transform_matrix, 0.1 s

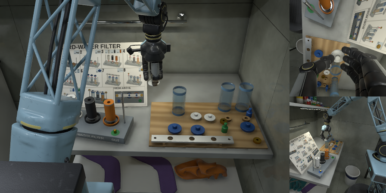R 689 -208 199, 4 0 -100, 99 16 4, 25, tips 0 -22 175, 30 20 177, 0 26 178, -30 20 177. Base. Camera -258 -245 780, 81 7 -58, 6 -100 -3
matrix: -0.160 0.986 0.045 0.689 0.987 0.160 -0.004 -0.208 -0.011 0.044 -0.999 0.199; gripper: 0.025; thumb: 0.000 -0.022 0.175; index: 0.030 0.020 0.177; middle: 0.000 0.026 0.178; ring: -0.030 0.020 0.177
base: 0.000 0.000 0.000

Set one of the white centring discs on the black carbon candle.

matrix: -0.159 0.987 0.036 0.673 0.987 0.159 0.002 -0.145 -0.004 0.036 -0.999 0.206; gripper: 0.010; thumb: 0.000 -0.018 0.173; middle: 0.000 0.021 0.177
